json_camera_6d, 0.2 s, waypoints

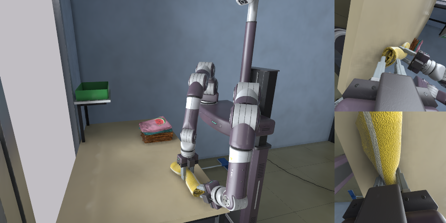R 100 326 1029, 0 95 30, -92 12 -37, 31. L 152 345 883, -33 24 91, -34 -93 12, 28. Base. Camera 639, 0 -95 -30
{"right": {"position": [0.100, 0.326, 1.029], "rotation": [0.383, 0.276, -0.881, -0.924, 0.117, -0.365], "gripper": 0.031}, "left": {"position": [0.152, 0.345, 0.883], "rotation": [-0.878, 0.276, -0.392, -0.344, -0.932, 0.116], "gripper": 0.028}, "base": [0.000, 0.000, 0.000]}

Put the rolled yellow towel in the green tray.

{"right": {"position": [0.100, 0.326, 1.029], "rotation": [0.384, 0.276, -0.881, -0.923, 0.117, -0.365], "gripper": 0.030}, "left": {"position": [0.157, 0.346, 0.869], "rotation": [-0.876, 0.280, -0.392, -0.352, -0.928, 0.124], "gripper": 0.028}, "base": [0.000, 0.000, 0.000]}
